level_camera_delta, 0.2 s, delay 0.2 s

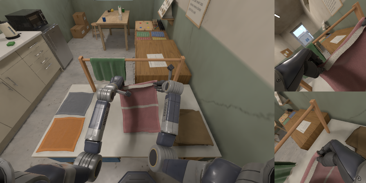R 125 513 529, -64 52 56, 76 43 48, 0, tips 15 42 124, 22 53 126, 3 49 126, -12 47 122, -28 49 109. L -103 534 529, 8 88 46, -15 47 -87, 0, tips 14 -37 124, 22 -50 126, 3 -51 126, -12 -47 121, -28 -49 109. Base. Head 0 48. Camera 1645, 0 75 66, 100 0 0

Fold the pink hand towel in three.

R500497495500500500500t507543473i496474486m503486491r500500500l500500500 L500497495501500500501t508458476i495526486m502513493r500500500l500499500 B535503501 E500500
